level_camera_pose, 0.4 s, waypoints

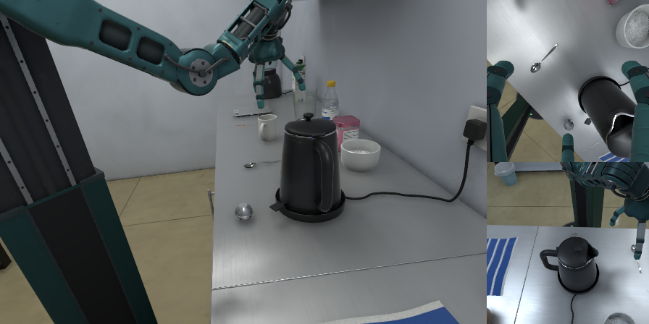R 70 174 806, 12 99 7, 51 0 -86, 148, tips 0 -84 153, 73 42 153, -73 42 153. Camera 436, -4 43 90, 100 10 0
R517544452512599507551500414148t500500500i500500500m500500500

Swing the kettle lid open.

R516542445510599510537505407122t500515500i486492500m514492500
